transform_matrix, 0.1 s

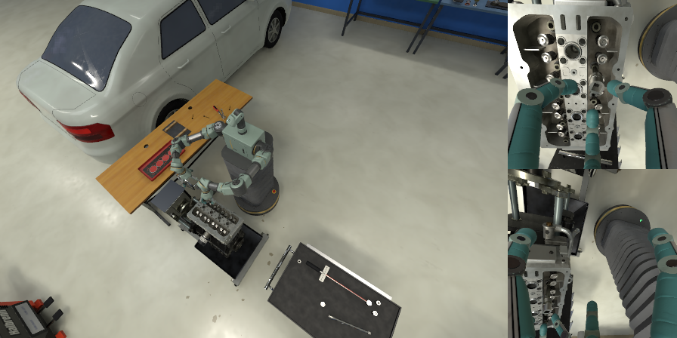R 467 -236 1025, -13 8 -99, -96 24 14, 142, tips 0 -82 146, 71 41 147, -71 41 147. L 528 -7 1000, 17 0 -99, -84 -53 -15, 44, tips 0 30 147, 26 -15 147, -26 -15 146. Base. Camera 743 726 2515, -36 -34 -87, -57 82 -9
right matrix: -0.251 -0.960 -0.128 0.467 -0.967 0.242 0.081 -0.236 -0.047 0.144 -0.988 1.025; gripper: 0.142; thumb: 0.000 -0.082 0.146; index: 0.071 0.041 0.147; middle: -0.071 0.041 0.147
left matrix: 0.518 -0.838 0.172 0.528 -0.851 -0.526 0.002 -0.007 0.089 -0.148 -0.985 1.000; gripper: 0.044; thumb: 0.000 0.030 0.147; index: 0.026 -0.015 0.147; middle: -0.026 -0.015 0.146
base: 0.000 0.000 0.000

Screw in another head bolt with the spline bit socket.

right matrix: -0.251 -0.960 -0.128 0.467 -0.967 0.242 0.080 -0.236 -0.045 0.143 -0.989 1.024; thumb: 0.000 -0.082 0.147; index: 0.070 0.041 0.147; middle: -0.072 0.041 0.146
left matrix: 0.518 -0.838 0.172 0.529 -0.851 -0.526 0.002 -0.006 0.089 -0.147 -0.985 0.982; thumb: 0.000 0.029 0.146; index: 0.026 -0.015 0.146
